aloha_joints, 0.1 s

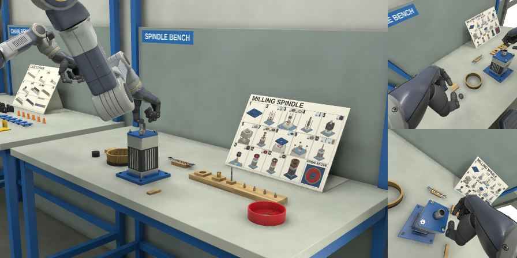R joints 14 28 -62 86 -7 -80 59, 502 -31 1049, -1 0 -100, 99 -16 -1, 7, tips 17 31 106, 18 63 108, 6 43 74, -10 40 66, -22 39 59. L joints 76 38 -52 88 65 -86 -21, 463 352 1152, -8 -33 -94, -97 25 -1, 8, tips 18 -30 106, 18 -64 108, 6 -43 74, -10 -40 66, -21 -39 59. Torso joints 843. Base. Camera -478 -1222 1382, 70 68 -22, 70 -71 1
[1.330, 0.665, -0.912, 1.543, 1.143, -1.498, -0.373, 0.09, 0.018, -0.030, 0.106, 0.018, -0.064, 0.108, 0.006, -0.043, 0.074, -0.010, -0.040, 0.066, -0.021, -0.039, 0.059, 0.237, 0.483, -1.084, 1.502, -0.116, -1.389, 1.030, 0.07, 0.017, 0.031, 0.106, 0.018, 0.063, 0.108, 0.006, 0.043, 0.074, -0.010, 0.040, 0.066, -0.022, 0.039, 0.059, 0.843, 0.000, 0.000, 0.000]

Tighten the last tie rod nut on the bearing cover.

[1.330, 0.666, -0.912, 1.543, 1.143, -1.497, -0.374, 0.09, 0.018, -0.031, 0.107, 0.017, -0.064, 0.108, 0.006, -0.044, 0.074, -0.010, -0.040, 0.065, -0.021, -0.039, 0.059, 0.351, 0.472, -1.121, 1.530, -0.002, -1.247, 0.754, 0.07, 0.017, 0.031, 0.107, 0.018, 0.062, 0.108, 0.006, 0.044, 0.074, -0.010, 0.040, 0.066, -0.021, 0.039, 0.059, 0.843, 0.000, 0.000, 0.000]
